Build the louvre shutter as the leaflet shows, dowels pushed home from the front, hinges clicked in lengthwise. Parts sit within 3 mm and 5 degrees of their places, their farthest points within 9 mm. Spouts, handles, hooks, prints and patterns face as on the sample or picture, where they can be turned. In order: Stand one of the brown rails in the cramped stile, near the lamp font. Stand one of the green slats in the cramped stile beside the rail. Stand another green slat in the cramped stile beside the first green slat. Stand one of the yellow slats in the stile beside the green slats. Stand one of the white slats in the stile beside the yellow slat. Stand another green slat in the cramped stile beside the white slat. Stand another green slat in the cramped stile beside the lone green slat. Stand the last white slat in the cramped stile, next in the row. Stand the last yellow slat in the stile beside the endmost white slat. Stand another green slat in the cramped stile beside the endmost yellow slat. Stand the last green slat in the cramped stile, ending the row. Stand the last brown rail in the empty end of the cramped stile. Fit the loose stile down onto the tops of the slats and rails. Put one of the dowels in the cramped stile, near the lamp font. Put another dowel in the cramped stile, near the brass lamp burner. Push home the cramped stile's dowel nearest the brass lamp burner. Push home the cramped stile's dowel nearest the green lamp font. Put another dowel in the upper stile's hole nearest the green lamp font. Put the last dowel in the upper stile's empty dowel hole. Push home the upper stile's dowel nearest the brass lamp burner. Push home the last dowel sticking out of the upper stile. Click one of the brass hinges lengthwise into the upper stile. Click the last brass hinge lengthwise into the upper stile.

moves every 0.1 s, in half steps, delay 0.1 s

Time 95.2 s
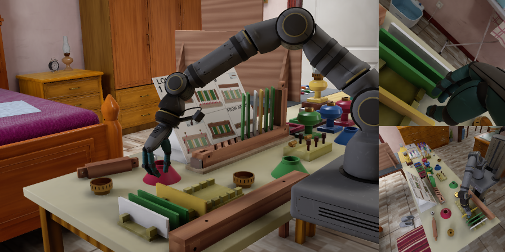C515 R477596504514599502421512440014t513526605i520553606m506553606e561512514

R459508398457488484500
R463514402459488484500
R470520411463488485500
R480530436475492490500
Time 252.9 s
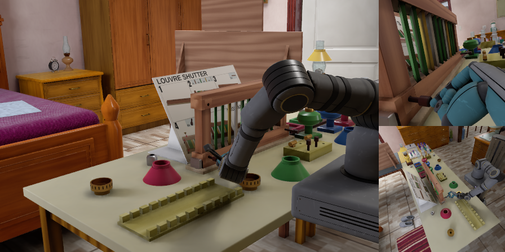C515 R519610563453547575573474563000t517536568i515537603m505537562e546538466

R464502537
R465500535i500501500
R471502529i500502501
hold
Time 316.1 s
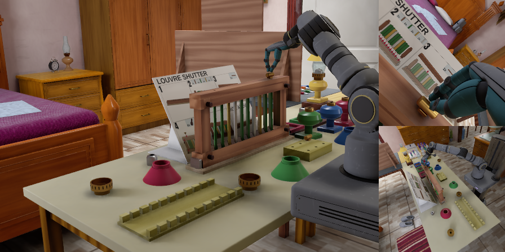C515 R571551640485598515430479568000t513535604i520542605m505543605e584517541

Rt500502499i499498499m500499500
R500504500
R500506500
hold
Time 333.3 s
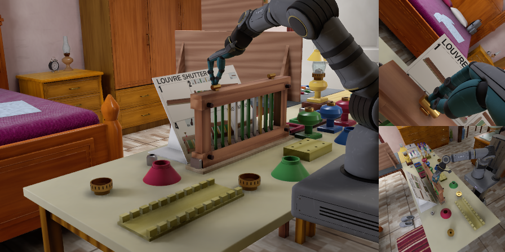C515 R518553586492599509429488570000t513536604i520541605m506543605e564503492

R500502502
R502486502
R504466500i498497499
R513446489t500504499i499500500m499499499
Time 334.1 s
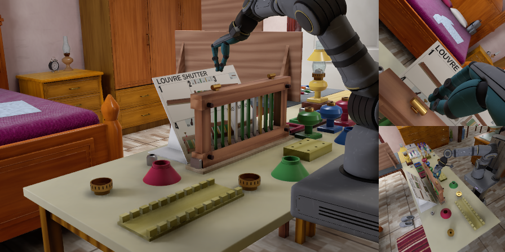C515 R523541582492599508429489570000t512534604i520542605m505543605e568501488

R547462450t500480500i500522500m500517500
R529476469498500500500m500514500e521494470
hold
Ri499503499
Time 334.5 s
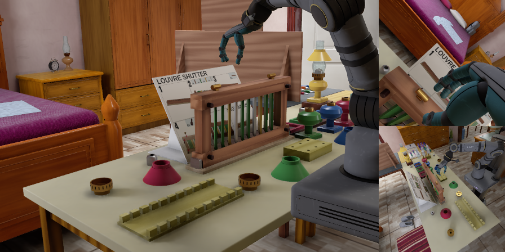C515 R530534573492599508429489570036t512514605i521564606m505563605e573499479

hold
hold
hold
R502500502
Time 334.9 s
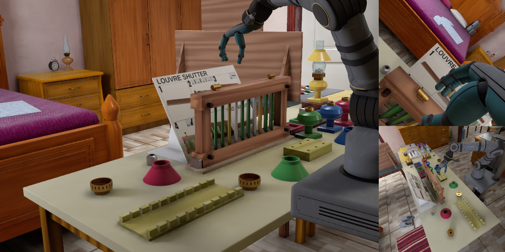C515 R530534573492599507429489570040t512513604i520566605m505565606e574498479

hold
hold
hold
hold
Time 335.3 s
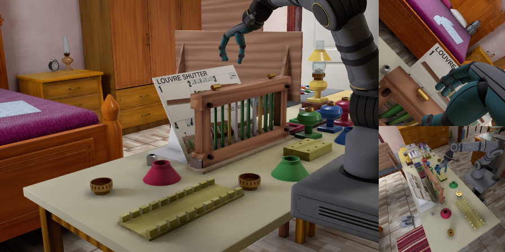C515 R530534573492599507429489570040t512513604i520566605m505565606e574498479

hold
hold
hold
hold
hold
hold
hold
hold
hold
R500500502
done
